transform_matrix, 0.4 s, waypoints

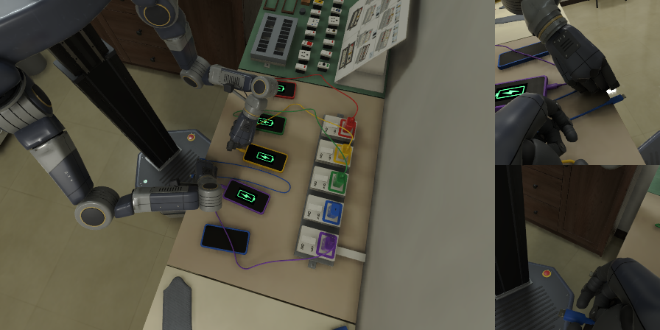R 331 -25 -6, -35 -25 -90, -58 81 0, 8, tips 18 30 107, 18 63 108, 6 44 73, -10 40 63, -22 40 56. L 346 149 40, -38 -22 -90, -50 87 0, 11, tips 17 -29 107, 17 -65 108, 7 -44 74, -10 -40 66, -22 -39 59. Base. Camera 708 -115 920, -26 25 -93, 75 66 -4
right matrix: -0.733 -0.581 -0.354 0.331 -0.525 0.814 -0.249 -0.025 0.432 0.003 -0.902 -0.006; gripper: 0.008; thumb: 0.018 0.030 0.107; index: 0.018 0.063 0.108; middle: 0.006 0.044 0.073; ring: -0.010 0.040 0.063; little: -0.022 0.040 0.056
left matrix: -0.780 -0.498 -0.379 0.346 -0.448 0.867 -0.218 0.149 0.437 0.000 -0.899 0.040; gripper: 0.011; thumb: 0.017 -0.029 0.107; index: 0.017 -0.065 0.108; middle: 0.007 -0.044 0.074; ring: -0.010 -0.040 0.066; little: -0.022 -0.039 0.059
base: 0.000 0.000 0.000

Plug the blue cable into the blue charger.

right matrix: -0.748 -0.581 -0.322 0.332 -0.536 0.814 -0.224 -0.024 0.392 0.005 -0.920 -0.007; thumb: 0.017 0.031 0.107; middle: 0.006 0.044 0.074; ring: -0.010 0.040 0.065; little: -0.021 0.040 0.059
left matrix: -0.780 -0.498 -0.379 0.346 -0.448 0.867 -0.218 0.148 0.437 0.000 -0.899 0.040; thumb: 0.017 -0.028 0.107; little: -0.021 -0.039 0.059
